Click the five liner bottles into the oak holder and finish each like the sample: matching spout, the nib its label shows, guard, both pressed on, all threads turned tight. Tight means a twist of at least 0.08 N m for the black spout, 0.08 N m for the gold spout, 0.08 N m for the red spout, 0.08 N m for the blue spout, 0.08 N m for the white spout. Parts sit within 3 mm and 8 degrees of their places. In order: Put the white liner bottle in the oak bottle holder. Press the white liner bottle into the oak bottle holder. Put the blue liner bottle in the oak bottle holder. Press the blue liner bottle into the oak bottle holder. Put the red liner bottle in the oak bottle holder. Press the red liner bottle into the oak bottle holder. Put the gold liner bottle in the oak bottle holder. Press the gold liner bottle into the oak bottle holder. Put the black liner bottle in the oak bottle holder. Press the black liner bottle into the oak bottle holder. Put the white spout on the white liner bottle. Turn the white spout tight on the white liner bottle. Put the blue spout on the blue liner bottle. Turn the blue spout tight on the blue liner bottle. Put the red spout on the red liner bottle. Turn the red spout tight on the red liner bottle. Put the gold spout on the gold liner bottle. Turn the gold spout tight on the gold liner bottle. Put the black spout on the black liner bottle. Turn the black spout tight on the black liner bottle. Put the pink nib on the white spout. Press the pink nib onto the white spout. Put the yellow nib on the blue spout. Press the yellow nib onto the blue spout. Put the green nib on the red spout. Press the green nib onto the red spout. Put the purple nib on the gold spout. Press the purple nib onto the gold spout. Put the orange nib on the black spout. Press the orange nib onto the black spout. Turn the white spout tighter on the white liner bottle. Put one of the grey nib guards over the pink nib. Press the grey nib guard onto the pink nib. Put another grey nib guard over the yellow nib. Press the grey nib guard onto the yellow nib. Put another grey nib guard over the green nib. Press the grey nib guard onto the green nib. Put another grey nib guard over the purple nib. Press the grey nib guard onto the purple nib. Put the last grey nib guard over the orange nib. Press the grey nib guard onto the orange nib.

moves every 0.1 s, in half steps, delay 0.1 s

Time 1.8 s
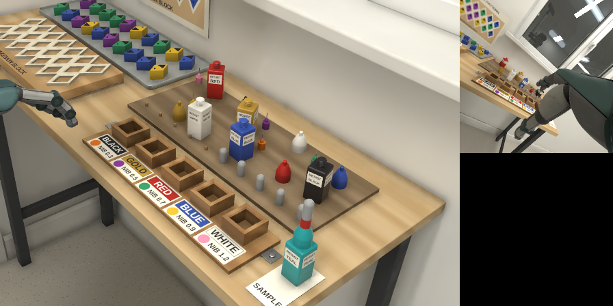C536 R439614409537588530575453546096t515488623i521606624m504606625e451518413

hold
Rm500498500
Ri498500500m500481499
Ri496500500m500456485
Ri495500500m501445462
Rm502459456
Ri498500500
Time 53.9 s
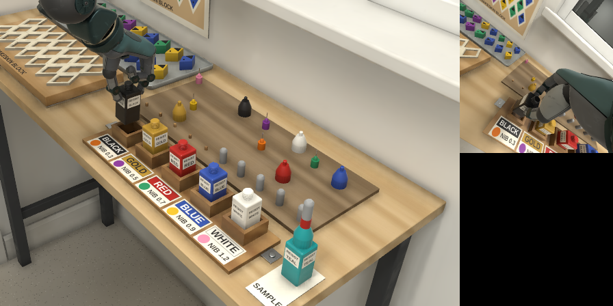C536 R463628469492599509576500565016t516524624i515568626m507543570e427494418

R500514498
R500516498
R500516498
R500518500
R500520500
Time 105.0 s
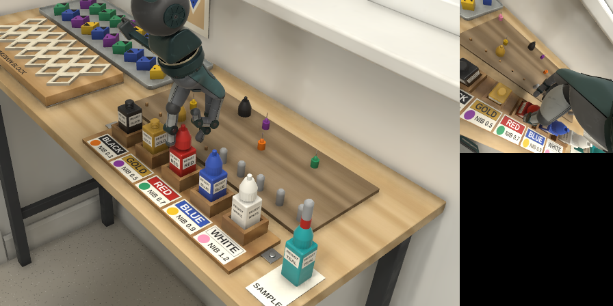C536 R490633447479597485579526556030t515513625i515572625m507544574e442500408

R537500496500506500500t500509500
R530500478502508500500t496510499
R518500464502508498500t493508499
R498504459500506500500
R477506464t488496501
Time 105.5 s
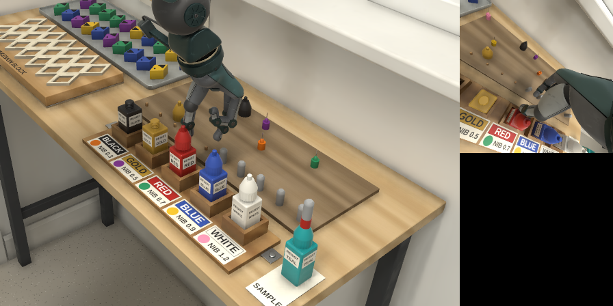C536 R497632444478597487582525552013t524530623i515572625m507544574e445501405

R462506482500498500500t488491502
R453506501501490496500t493487502
R454500507499470482500t499486502
R459496506499450465500t505490501
R472494500496442457500t506496501
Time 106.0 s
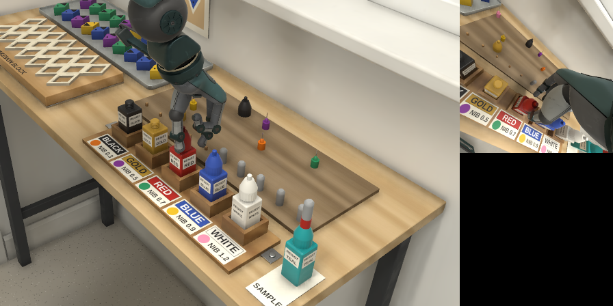C536 R488632442489598483575519564022t509520624i515572625m507544574e441496406

R487496494493446454500t505501500
R493500491491448452500t504504500
R495502491491454452500m499499501
R497502493495472469500
R498502498498490490500
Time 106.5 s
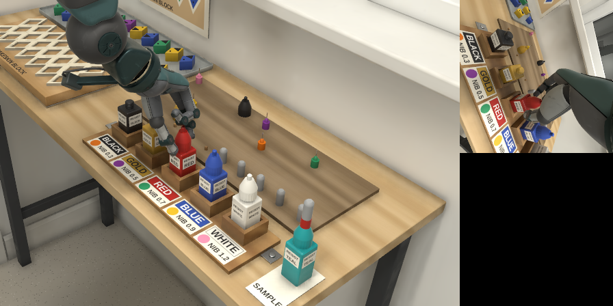C536 R487632440538591483541500591022t515521624i515572625m506543574e440497408

hold
Rm500501500
Rt500504500i499495500
R502500502
R503500505t501504500i500495500
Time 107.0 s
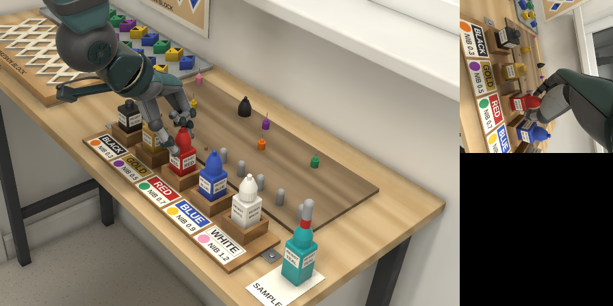C536 R487632440540590483540500592017t515524624i515569626m506544574e440497408

Rt500504500i500494500
R502500500502504502500t500504500i500494500
R504498499511524520500t500504500i500494500
R509498497523550538500t500500499i500497499
R511498496532566543500t501510497i502488496m500500499
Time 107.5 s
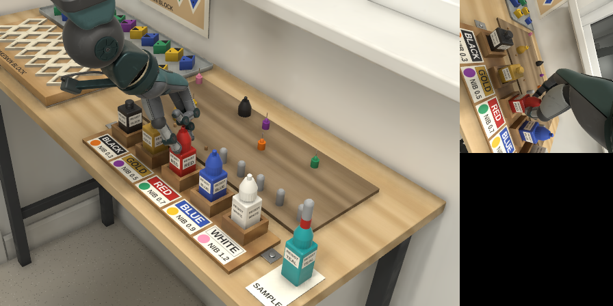C536 R488632441524596485556499583012t515527624i515565626m506544574e440496407

R509498493538576542500t502521494i504478492m500500497
R505498491545578535500t503528490i505472488
R503500490548578528500m500500497
R500502490553576522500t504527490i504472488m500500497
R498502488560574515500t505527490m500500497
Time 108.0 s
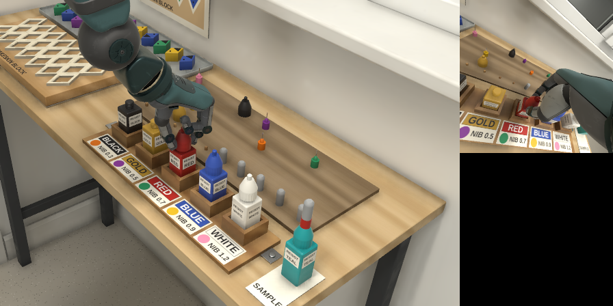C536 R488632440494597523597499526009t513529624i516563625m506544570e443497404

R496504487562564507500m500500497
R496504489557550501500
R497502493536530500500t506526490m500500497
hold
Rm500500497
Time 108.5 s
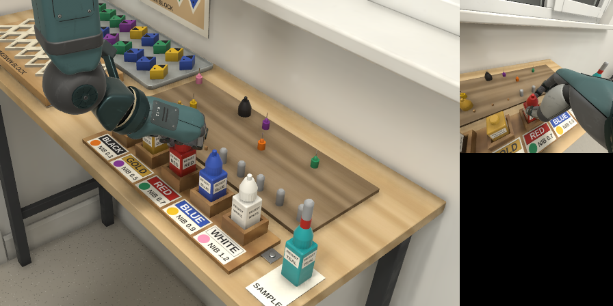C536 R488632439507581558599500488009t514530624i517563625m506544566e447504405

hold
Rm500501498
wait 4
R500496500t503514496i501485495
R500494500t500501500i500499500
Rt500498500i500502500
Rt501496500i501504500
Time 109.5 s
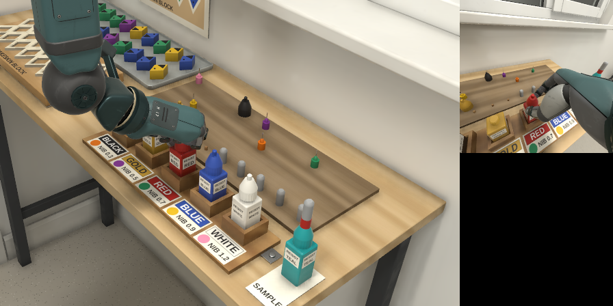C536 R488632440507581558599500488012t514528624i516564626m506545563e447503404

R500496500t501493500i500507500m500500502
R500498502496498499500i500507500m500499506
R501500506474480500500t501497500i499504500m500498508
R503500509452458499500m500499507
R502496510438440495500m500500505
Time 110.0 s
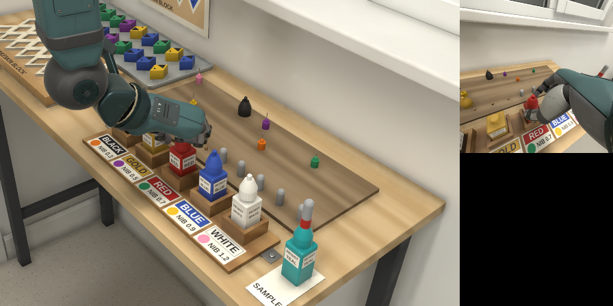C536 R488631440502588548600499499021t515521624i516572626m506544570e445500404

R500496512437428488500m500500502
R498496512443422479500m500500502
R497498510447420474500
R495500507454422469500
R493502507462432468500t500504500i500494499
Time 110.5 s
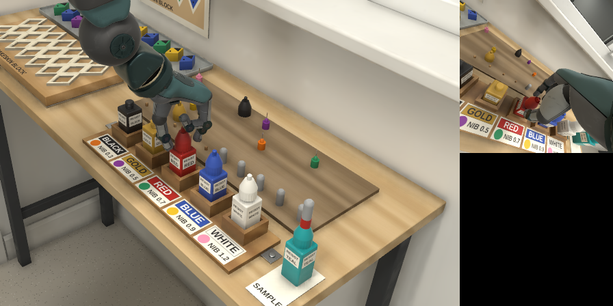C536 R488631440505600496578499563021t515521624i515572626m506543574e441496406

R493502503479458479500
Rt500504500i500495500
Rt500504500i500497500
Ri500496500
Rt500503500i499500500
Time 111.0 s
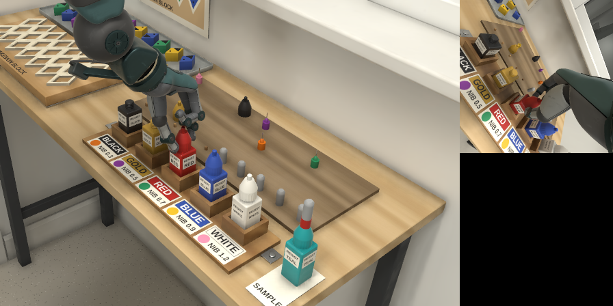C536 R487631441520597485559500580013t515527624i516566625m506543574e440496407

Rt500501500
Rt501509498i501490497m500500499
Rt502519494i503480493m500500497
Rt503527490i505473489
Rm500500497
Rm500500497
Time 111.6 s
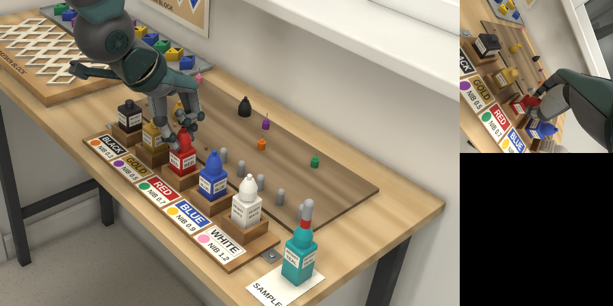C536 R488631441520597485560500580009t515530624i520563625m506544571e440496407

R498500502502504502500t505526490m500500497
R502498498514528514500t508527490m500500497
R505498495528556529500
R507498493541572535500t512527489i495477490m500500497
R505498491548580532500
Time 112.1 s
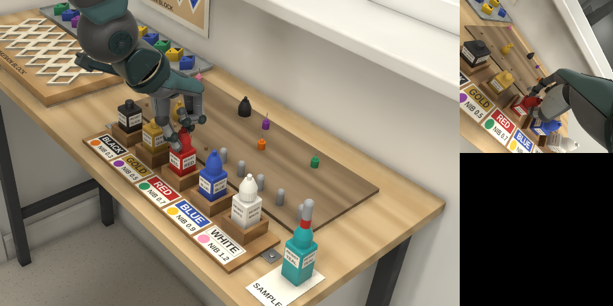C536 R488632441504600497579499561006t510531623i525560624m506544567e441496405

R504500488555580525500t514526490m500500497
R502500488562576518500t514525490i496475488
R500502488566568508500
R498502490562556501500t512525490i497473488m500501499
R499498494540532500500
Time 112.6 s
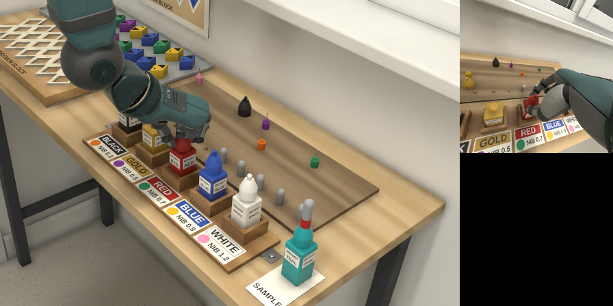C536 R487632440502587549600499498007t516531623i522563625m506544564e446502405

R501496496514512500500t509519493i498480492m500501499
Rt509520493
Rt509523491i501477491
Rt506519493i501481493
R498494498t502507498i500494498
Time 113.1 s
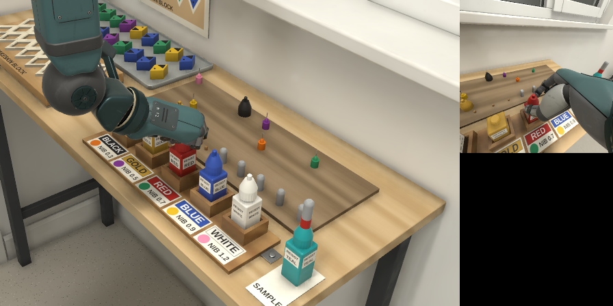C536 R488632440507581558599500489009t518530624i518563625m506545563e447504405

Rt499499500i500501500
R498494498t500497500i501504500
R498494498t500496500i501505500
Rt499493500i499508500m500499505
R500498500496498499500t499495500i498505500m500500506
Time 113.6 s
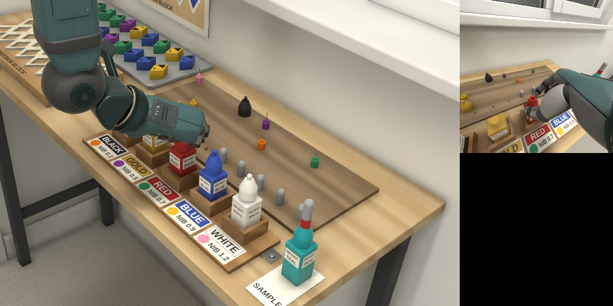C536 R488631440507581558599500488016t517526624i518568625m506545563e447503404

R501498504474480500500t499497500m500500506
R503500507449458500500i498500500m500500506
R505498509438440495500t499500500m500499505
R502496510437428488500m500499504
R498496512440422481500m500500502
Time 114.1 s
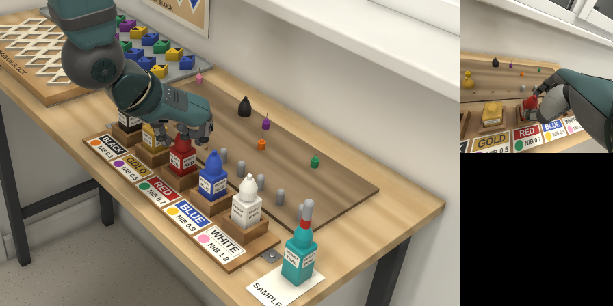C536 R488631440495596526597499523021t516521624i515572625m506544573e443497404

R497498510447420474500
R495500507456424467500
R493500507465432466500t500504500i500495500
R493500503479458479500
R496500501491484493500t500504500i500495500
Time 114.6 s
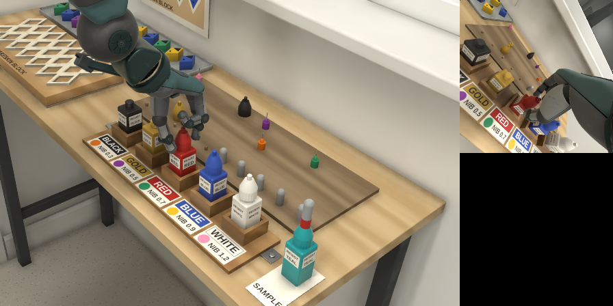C536 R488631440518597486562499579018t515523624i515570626m506544574e440496406

Rt500503500i500495500
Rt500503500i500495500
Rt500503501i500499500
R500500500t500503500
Rt500504500
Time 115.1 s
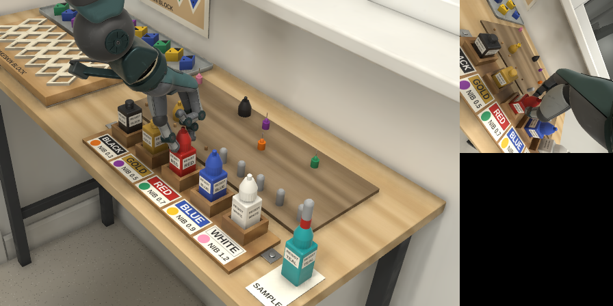C536 R488631440520597485560500580012t516528625i515566626m506544574e440496406

Rt500505499i501492498
Rt501515495i503481494m500500498
Rt502525491i504472490m500500497
Rt502527489i504471488m500500497
Rm500500497
Ri505472488m500500497
R498500500504504503500m500500497
